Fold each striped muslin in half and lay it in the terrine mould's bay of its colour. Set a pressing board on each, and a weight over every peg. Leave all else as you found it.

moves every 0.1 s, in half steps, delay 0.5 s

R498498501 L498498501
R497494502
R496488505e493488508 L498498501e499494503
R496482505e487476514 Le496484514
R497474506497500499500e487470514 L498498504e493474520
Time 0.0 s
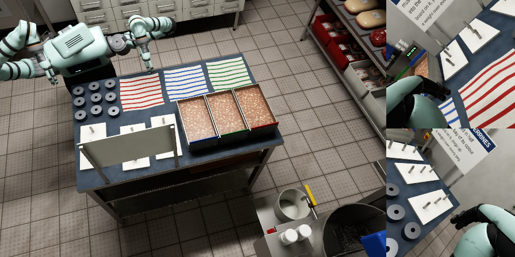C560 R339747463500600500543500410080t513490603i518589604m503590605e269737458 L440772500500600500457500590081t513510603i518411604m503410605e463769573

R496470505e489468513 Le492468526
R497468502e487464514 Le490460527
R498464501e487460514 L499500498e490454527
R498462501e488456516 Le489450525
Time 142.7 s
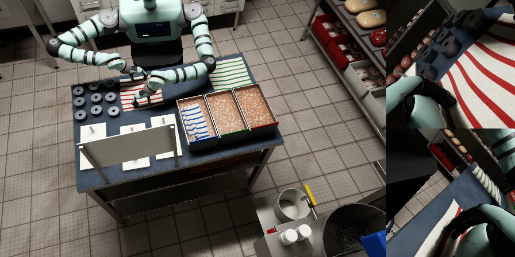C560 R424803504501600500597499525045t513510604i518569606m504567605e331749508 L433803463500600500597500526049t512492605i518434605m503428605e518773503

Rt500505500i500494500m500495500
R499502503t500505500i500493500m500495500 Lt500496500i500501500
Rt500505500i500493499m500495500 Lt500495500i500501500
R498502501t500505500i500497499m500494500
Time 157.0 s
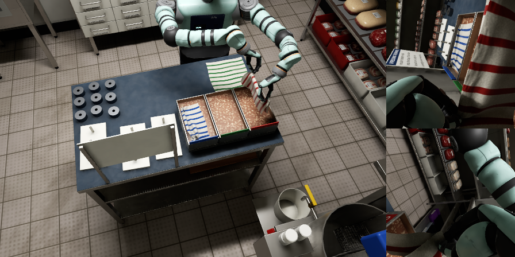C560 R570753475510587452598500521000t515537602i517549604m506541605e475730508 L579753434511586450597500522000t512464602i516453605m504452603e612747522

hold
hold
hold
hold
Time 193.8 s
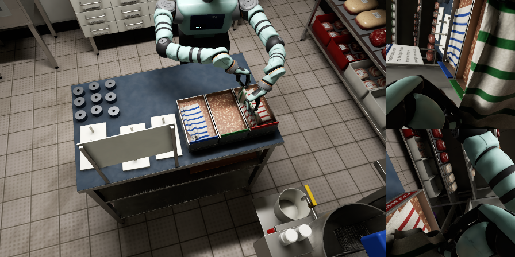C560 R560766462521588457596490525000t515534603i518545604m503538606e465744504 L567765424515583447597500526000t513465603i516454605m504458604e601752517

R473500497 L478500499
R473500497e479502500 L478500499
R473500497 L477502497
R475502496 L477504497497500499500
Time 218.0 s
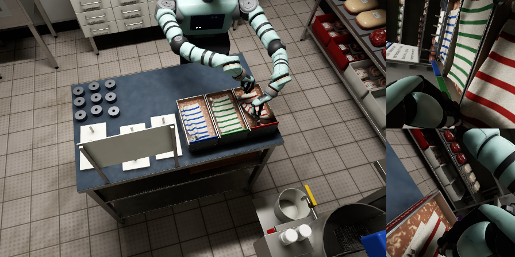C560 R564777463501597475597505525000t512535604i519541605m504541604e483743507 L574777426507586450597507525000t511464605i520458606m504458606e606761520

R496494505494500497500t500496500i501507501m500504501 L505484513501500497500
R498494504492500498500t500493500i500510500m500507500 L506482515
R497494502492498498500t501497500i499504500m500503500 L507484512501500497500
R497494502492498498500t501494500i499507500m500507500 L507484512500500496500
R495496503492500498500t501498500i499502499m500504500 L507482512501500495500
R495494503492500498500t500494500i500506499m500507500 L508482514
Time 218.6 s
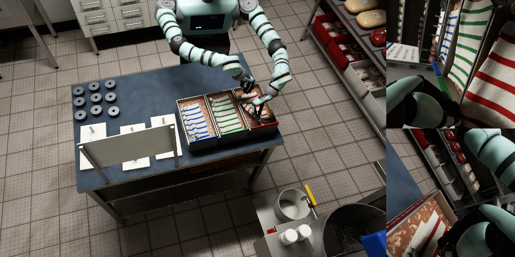C560 R564776463502596473597505525002t511531604i519546606m504546605e481743507 L575775427507586450597506525000t511464605i520458606m504458606e607760520

R495494503492500498500t500498500i500502500m500503500 L506482515501500497500
R497494502492500498500t500494500i500506500m500506500 L505482513
R497494502494500497500t501497501i500502500m500503500 L506482510501500497500
Rt501496501i500503500m500504500 L503486510
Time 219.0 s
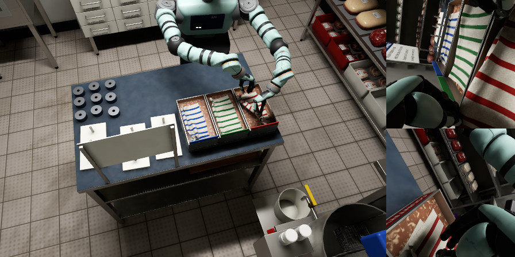C560 R564776463503595468596505526012t512526604i518552606m504550605e479743506 L577773429509586450597504525000t511464605i520458606m504458606e609760521

R497498502497500499500 L501492509
Rt500499500
R498496504
hold
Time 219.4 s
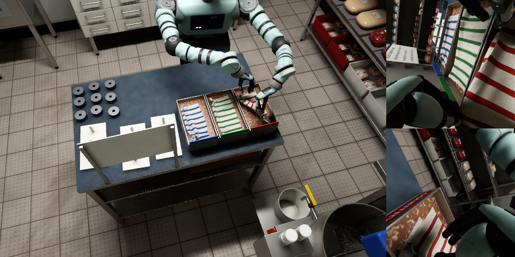C560 R564775463505592461597505525024t512521604i518558605m504558605e475743505 L579769431512587451597501525000t511464605i520458606m504458606e611757522

hold
hold
R497498499498496501500
R495502496498492501500
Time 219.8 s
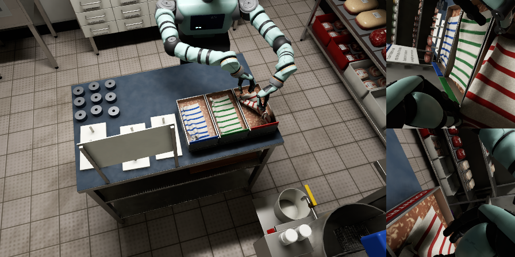C560 R564775462506591460597505525029t513518605i518560605m504560605e475743505 L580768432512587451597501525000t511464605i520458606m504458606e612757523

R492506491497488499500
R491508484497484499500t500501500i500499500m500499500
R490512483497482499500
R491512484496482500500
R492510486496484500500
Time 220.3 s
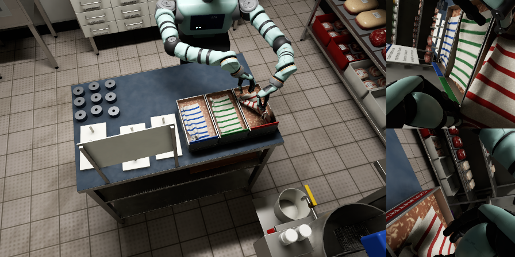C560 R564775462506591459596506526029t513518605i518560605m504560605e475743505 L580768432512587451597501525000t511464605i520458606m504458606e612757522

R493510488498488501500 L499494503
R496512493498494501500
R498512497
R499510498
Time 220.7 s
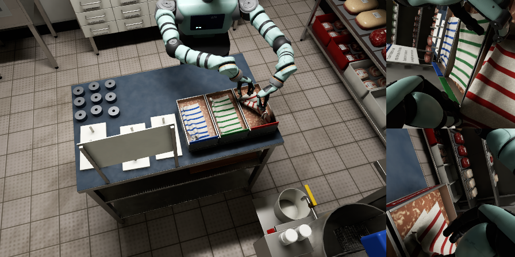C560 R562778459511591459593506537028t513519605i518559605m504560605e477746505 L580768432512587451597501525000t511464605i520458606m504458606e612757522

R501510497
R502508499
R501506502
R501506502
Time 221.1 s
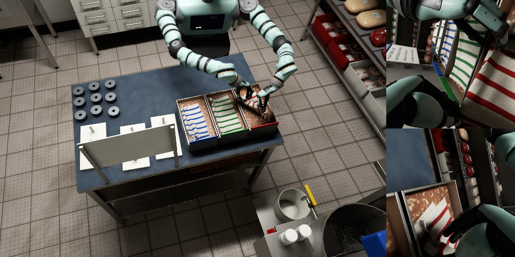C560 R562781455514590458589507546027t513519605i518559605m504560605e480749506 L580768432512587451597501525000t511464605i520458606m504458606e612757522

R501504502
R499502503
R498500504
hold
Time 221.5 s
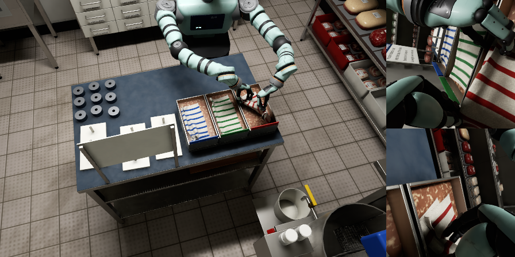C560 R563784454514590458589507546027t513520605i518559605m504560605e482751507 L580768432512587451597501525000t511464605i520458606m504458606e612757522

hold
Rt500503500i500497500m500497500
Rt500505500i500494500m500495500
Rt500505500m500495500
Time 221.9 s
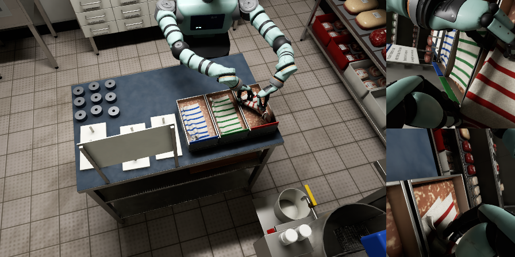C560 R564786454514590458589507546027t513520605i518559605m504560605e483751507 L580768432512587451597501525000t511464605i520458606m504458606e612757522

Rt500505500i500494500m500495500
Rt500505500i500494500m500495500
Rt500505500i500494500m500495500
Rt500505500i500494500m500495500
Rt500505500i500494500m500495500
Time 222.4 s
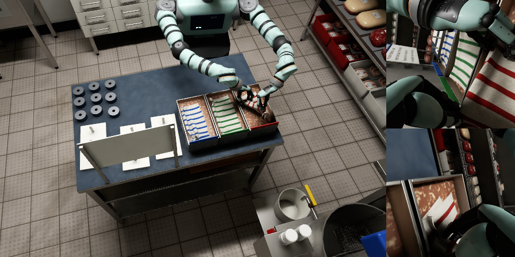C560 R564786454514590458589507546022t513522605i518556606m504557605e483751507 L580768432512587451597501525000t511464605i520458606m504458606e612757522

Rt500505500i500493499m500495500
Rt500506500i500493499m500494500
Rt500506500i499494498m500494500
Rt500508499m500494499
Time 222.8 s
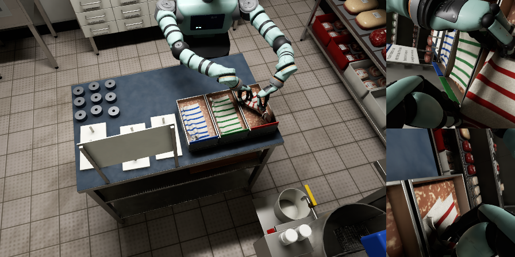C560 R564786454514590458589507546009t513528605i518549606m504551605e483751507 L580768432512587451597501525000t511464605i520458606m504458606e612757522

Rt500509497i499495498m500497498
Rt502517494i499490496m500495497
Rt503524491i498486494m500492496
Rt503527490i497485493m501492496
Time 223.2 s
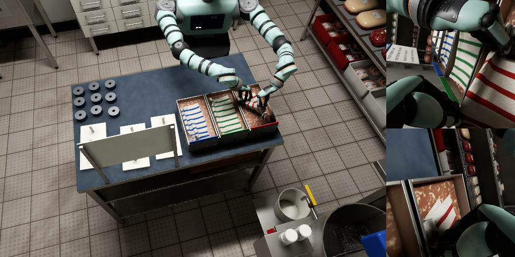C560 R564786454514590458589507546000t513532606i519543606m504545606e483751507 L580768432512587451597501525000t511464605i520458606m504458606e612757522

hold
hold
Rm500491495
hold
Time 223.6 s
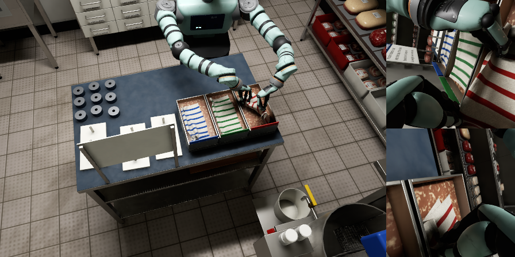C560 R564786454514590458589507546000t512531606i519541605m503543606e483751507 L580768432512587451597501525000t511464605i520458606m504458606e612757522

hold
hold
hold
hold
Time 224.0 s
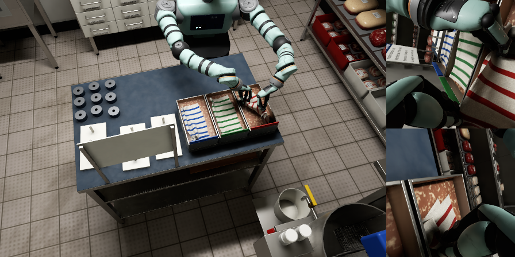C560 R564786454514590458589507546000t512532606i519542606m504544606e483751507 L580768432512587451597501525000t511464605i520458606m504458606e612757522

R499496505
R499494505
R500490507501500497500 L498496504499498498500
R501486509502500496500 L498494504
R501486509
R502486511502502499500 L498494504
R503482512502504496500 L499492503502500499500
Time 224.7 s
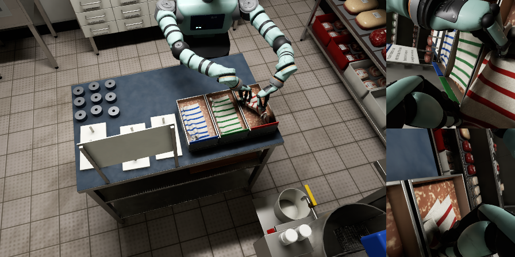C560 R564786454514590458589507546000t512532606i519542606m503543606e483751507 L580768432512587451597501525000t511464605i520458606m504458606e612757522

R502480511503504494500e497492499 L500490504
R504478511502504492500m501493496 L500490504
R505476513501506490500 L504490502
R505474513503508489500 L506488503
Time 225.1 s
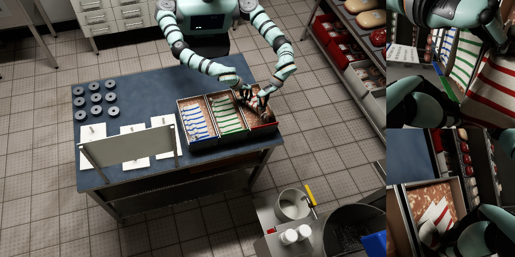C560 R565784455515590459589506546000t512532606i519542606m503542606e484751507 L580768432513586451597500526000t511464605i520458606m504458606e612757523

R507474512503506489500 L505488504
R508474514501506490500 L504488502
R507474512501508490500 L504486502
R509474511503508489500 L506486503
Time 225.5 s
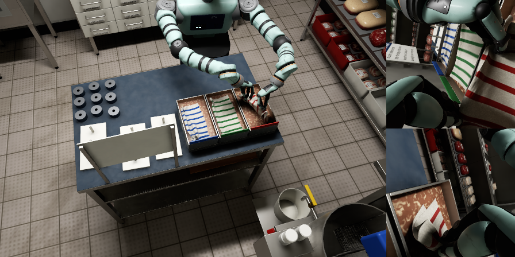C560 R566780457518590460590501543000t512532606i519542606m503542605e482749507 L580767432513587452597500526000t511464605i520458606m504458606e612756522

R511472512503508489500 L509486504
R516470512503508489500 L512484505
R520470511505508488500 L513482506
R523470512505508488500 L513484506
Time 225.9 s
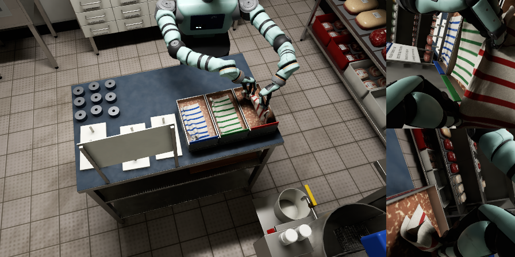C560 R569775459523589461593493537000t512532606i519542606m503542605e478748506 L582765432513587452597500526000t511464605i520458606m504458606e612754522

R522468510504508486500 L515484505
R522468510504508486500 L515482505
R520468511505508488500 L512482505
R520468511503508489500 L515482505
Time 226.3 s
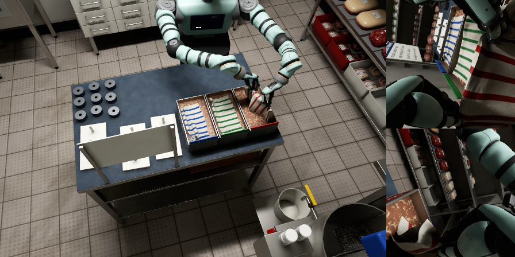C560 R573769461528588462594484531000t512532606i519542606m503542605e478746506 L585762433513587452597500526000t511464605i520458606m504458606e612753523

R523470512502508487500e512488505 L517484506
R528478512501506490500 L517488506
R529484511501504495500 L520490507
R532490512 L525494507
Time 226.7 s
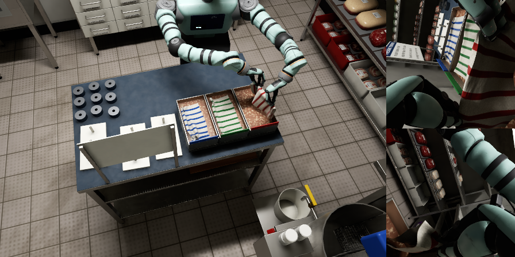C560 R579763463534587463594474524000t512532606i519542606m503542605e481744507 L589759433513587452597500526000t511464605i520458606m504458606e613750523

R534494511 L526496508
R534494511 L527498510
R530494513 L524498509
R522496510 L517496506
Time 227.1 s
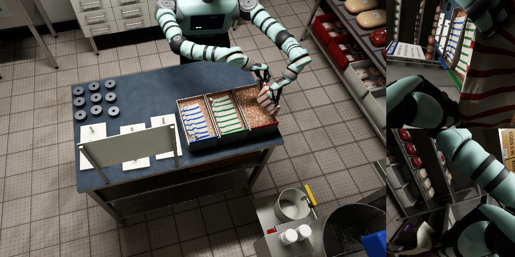C560 R585758464538585463592467519000t512532606i519542606m503542605e485742508 L593757434513587452597500526000t511464605i520458606m504458606e614749524

R511496507 L510496506
hold
R498496504
hold
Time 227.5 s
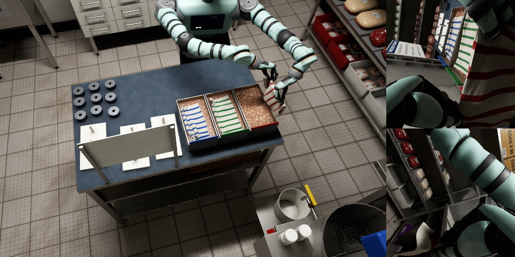C560 R592757466538585463592467519000t512532606i519542606m503542605e492741511 L599756435513587452597500526000t511464605i520458606m504458606e616749525

hold
hold
hold
R494496506
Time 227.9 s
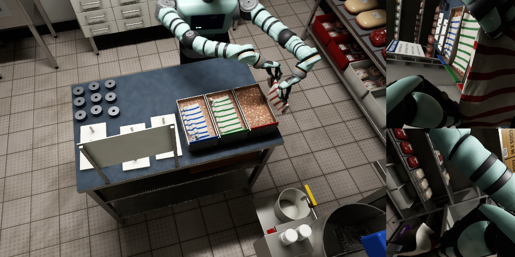C560 R596757467538585463592467519000t512532606i519542606m503542605e497741514 L602757435513587452597500526000t511464605i520458606m504458606e617749525

hold
hold
R496496505
hold
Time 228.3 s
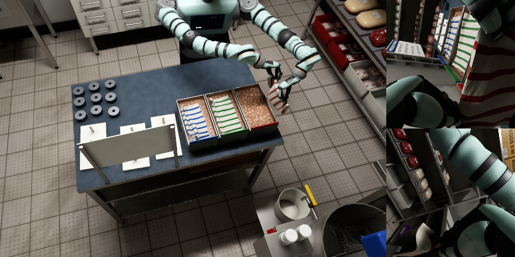C560 R596757467538585463592467519000t512532606i519542606m503542605e497741514 L602757435513587452597500526000t511464605i520458606m504458606e617748525

hold
R496496505501500497500 L498498504499500498500
R496498505502502496500 L499498503
R498502504503502494500 L499500503500500496500
R498502504504502491500 L500502504500500493500
R498502504504502491500 L502502503502500492500
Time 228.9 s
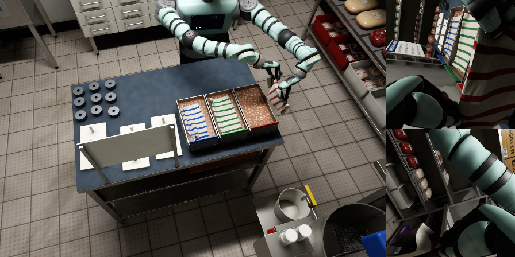C560 R596757467538585463592467519000t512532606i519542606m503542605e497741514 L602757435513587452597500526000t511464605i520458606m504458606e617749525

R498502504504502491500 L502502503503500494500
R498502504504502491500 L500502504501500495500
R498502504504502491500 L500502504500500493500
R498502504503502494500 L502502503
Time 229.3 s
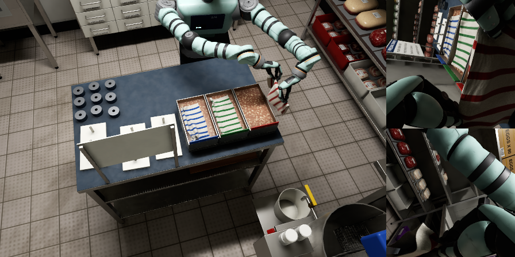C560 R597757467540584464592464517000t512532606i519542606m503542605e496742513 L602757435515586452597498526000t511464605i520458606m504458606e617749525

R496500505502500496500 L499500503501500497500
hold
hold
hold
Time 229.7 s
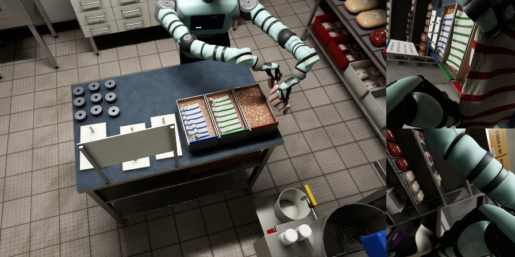C560 R597758467546582466589457515000t512532606i519542606m503542605e494745512 L603758435519586453596493526000t511464605i520458606m504458606e616748525

R498506504e507522500 L498506504
R498526501e510558494 L498526501e497534488
R497544499503500501500e511586487 L499546498502500499500e498558480
R496550498e509592483 L498554497e502570480
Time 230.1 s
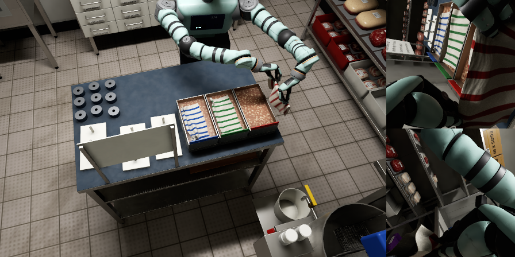C560 R597759467548581468588454513000t512532606i519542606m503542605e493746511 L604759435522586454596490526000t511464605i520458606m504458606e616748525

R497544499e503584482 L497544499e509566483
R497530506497500499500e503574482 L499528505e513556486
R496510514e506560483 L497508511e510544485
R496492514497500499500e508532493 L497490511497502499500
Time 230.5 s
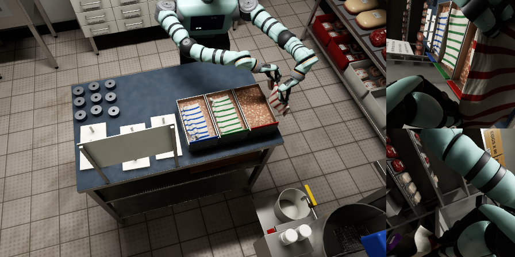C560 R597764467548582468588454513000t512532606i519542606m503542605e494758510 L604764435521586454596490526000t511464605i520458606m504458606e617756523

L497486506
R497492506
hold
L498502501
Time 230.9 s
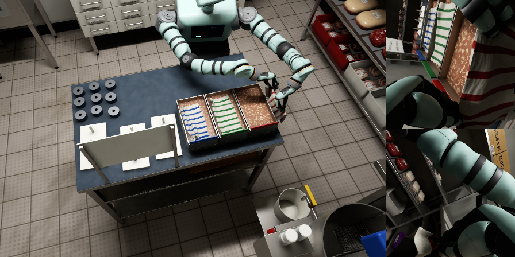C560 R597773466548582469588454513000t512532606i519542606m503542605e494771506 L604774434522586455596489526000t511464605i520458606m504458606e620767521

hold
hold
hold
hold
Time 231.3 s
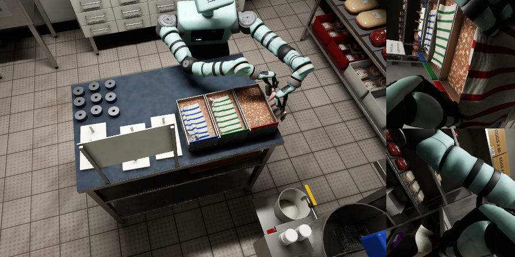C560 R597772467548581467588454513000t512532606i519542606m503542605e495775505 L604772436522586453596489525000t511464605i520458606m504458606e621769521

hold
hold
hold
hold
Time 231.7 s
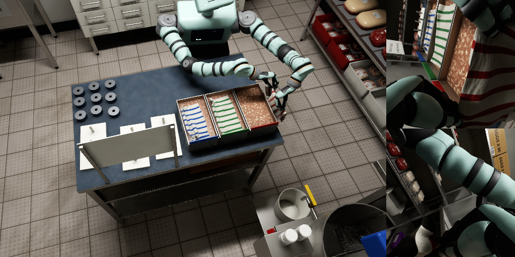C560 R597773467548581468588454513000t512532606i519542606m503542605e495775505 L604773435522586454596489525000t511464605i520458606m504458606e621769521

hold
hold
R494496501 L497498502
R491496501504500502500 L493498500501498502500
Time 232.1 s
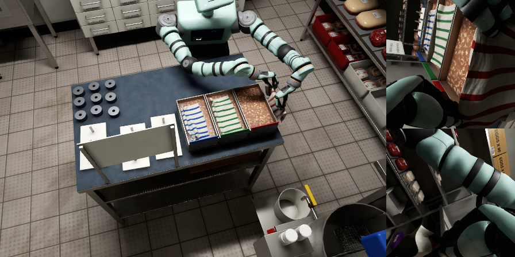C560 R597773467548581468588454513000t512532606i519542606m503542605e495775505 L604773435522586454596489525000t511464605i520458606m504458606e621769521

R486496499509498504500 L487496498503498501500
R482496497512496505500 L483496498503500501500
R479496496512496505500 L480496498503500501500
R479494496513496506500 L482496497503500501500
R480494493513496506500 L482496497503500501500
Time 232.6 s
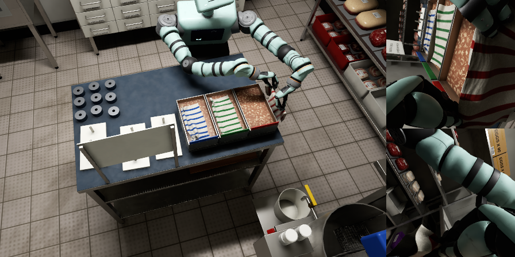C560 R597773466547582469588454513000t512532606i519542606m503542605e495775505 L603773435521586454596490526000t511464605i520458606m504458606e620769520

R481498495511496507500 L482498497504500500500
R479498496511498507500 L480500498504500500500
R477500497510498506500 L480500498503500501500
R476504498508496507500 L478504499
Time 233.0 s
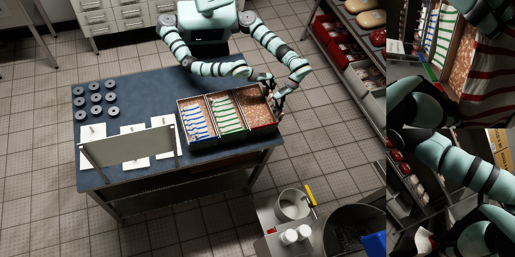C560 R593773465545586477589456511000t512532606i519542606m503542605e495773505 L600773434521587456596490526000t511464605i520458606m504458606e619768519

R475506496507496508500 L477506497503498501500
R476506495506496506500 L477506497
R476504498506496506500 L477506497501500502500
R476506498504496507500 L476506498501500502500
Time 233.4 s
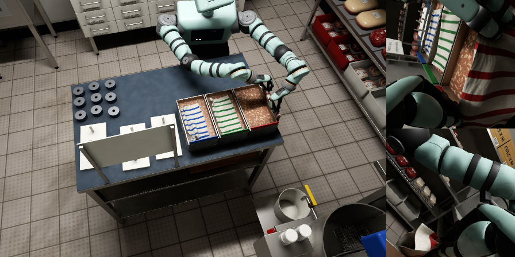C560 R589773464541590486591460510000t512532606i519542606m503542605e495769505 L597773433521589459596489525000t511464605i520458606m504457606e615767517

R476506498504496507500 L477506500503500501500
R476506498504496507500 L478506499
R476506498502496508500 L477504497
R477506500501496506500 L478506499
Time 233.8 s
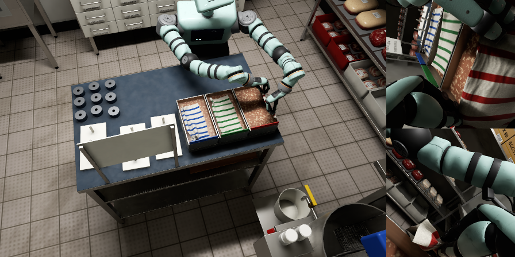C560 R585775462537593492593464511000t512532606i519542606m503542605e495768505 L592775431521590461596489526000t511464605i520458606m504457606e613767516

R477506500500498504500 L478506499503500501500
R477506500500498507500 L478506499
R477504500500496507500 L478504499
R482502501 L484502500
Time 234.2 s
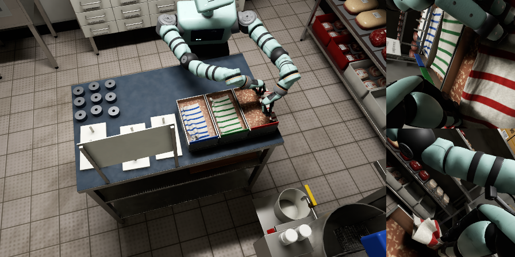C560 R579778461531595497594470513000t512532606i519542606m503542605e494767504 L587778430520590462596490526000t511464605i520458606m504457606e610768514

R488502503 L491500501
R492500502501500502500 L495498503
hold
hold
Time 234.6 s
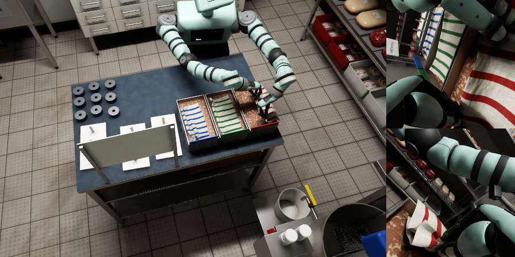C560 R575779460526596498595474516000t512533606i519542606m503542605e493767503 L582780429519591463596490526000t511464605i520458606m504457606e607769513

hold
hold
hold
hold
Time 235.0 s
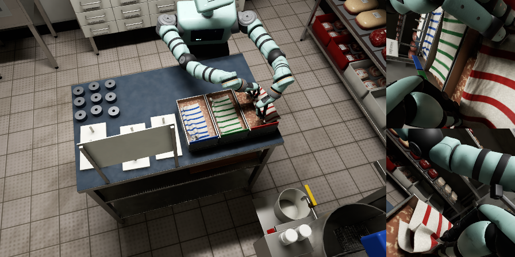C560 R574780459525597498596475516000t512533606i519542606m503542605e492767503 L581780429519591463596490526000t511464605i520458606m504457606e607769512

R493496504 L495498503
R490496503498498501500 L492498502
R486498504497498502500 L489498502
R481498504498498504500 L484496500499500503500
R479498500498496504500 L481498499
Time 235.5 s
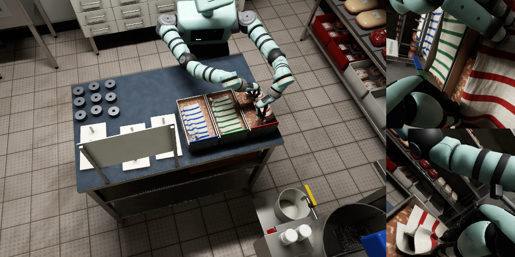C560 R574780459525597498596475516000t512533606i519542606m503542605e492767503 L581780429519591463596490526000t511464605i520458606m504457606e607769512

R479498500498496504500 L482498501
R478498501499496505500 L482498501499500503500
R478498501499496505500 L482498501
R480498502496496505500 L484500500499500503500
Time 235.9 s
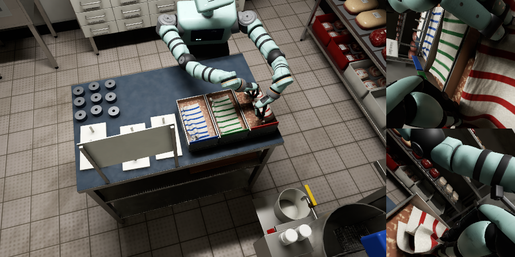C560 R571780459524597497596477517000t512533606i519542606m503542605e491767503 L579781428519591463596491526000t511464605i520458606m504457606e606769512

R483500503497496506500 L484502500
R485502502497498506500 L487504501498500501500
R485504502495498507500 L488506503498500504500
R485506502495496507500 L488506503
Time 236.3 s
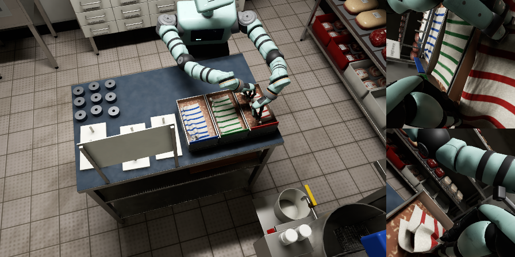C560 R567781458520598496596481521000t512533606i519542606m503542605e489767502 L576781428517591463596492526000t511464605i520458606m504457606e604770511

R488504503497496506500 L489504502499500503500
R490502503498498504500 L491504501
R491500505498500504500
R493498504 L495498503
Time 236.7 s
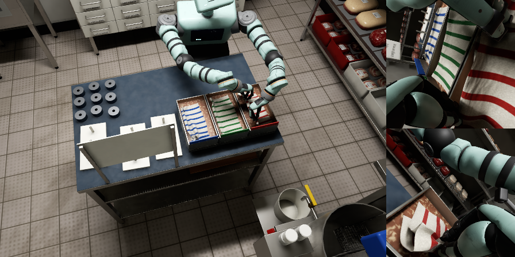C560 R564782457515599494596487524000t512533606i519542606m503542605e489766502 L573783427515591462596495526000t511464605i520458606m504457606e604771511

hold
hold
hold
Re498490501
